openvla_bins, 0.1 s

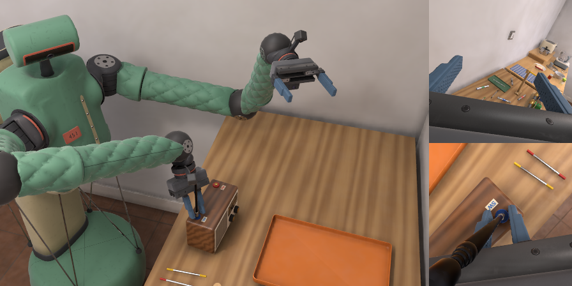R -52 202 1381, 25 92 29, -83 36 -42, 25. L 234 -121 1150, 31 65 -69, -95 15 -29, 110. Base. Camera 1171, 0 -77 -63

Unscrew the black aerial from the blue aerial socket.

128 128 128 128 155 153 57 128 128 128 128 128 128 255 128 128 128
